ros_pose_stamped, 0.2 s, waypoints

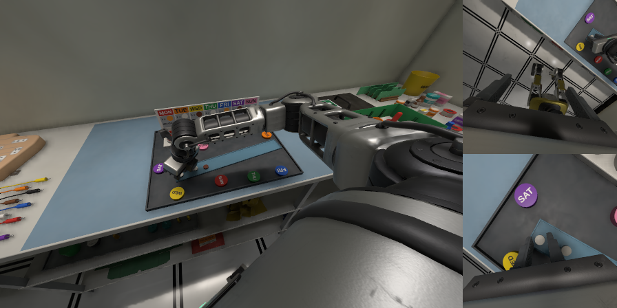R 475 -102 27, 31 16 -94, 47 -88 0, 28. L 305 154 373, 0 0 -100, 0 -100 0, 110. Base. Head -37 46. Camera 105 -48 461, 56 -42 -72, -60 -80 0
right_pose: {position: {x: 0.4752, y: -0.1017, z: 0.0271}, orientation: {x: -0.955, y: -0.240, z: -0.171, w: 0.042}}
right_gripper: {position: 0.0277}
left_pose: {position: {x: 0.3049, y: 0.1537, z: 0.3733}, orientation: {x: 1.000, y: 0.000, z: 0.000, w: 0.000}}
left_gripper: {position: 0.1100}
base: {forward: 0.0000, left: 0.0000, turn_left: 0.000}
head: {pan: -0.640, tilt: 0.800}

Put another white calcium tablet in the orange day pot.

right_pose: {position: {x: 0.4747, y: -0.1014, z: 0.0263}, orientation: {x: -0.954, y: -0.242, z: -0.170, w: 0.044}}
right_gripper: {position: 0.0278}
left_pose: {position: {x: 0.3050, y: 0.1538, z: 0.3733}, orientation: {x: 1.000, y: 0.001, z: 0.000, w: 0.000}}
base: {forward: -0.0002, left: 0.0000, turn_left: 0.000}
head: {pan: -0.638, tilt: 0.799}
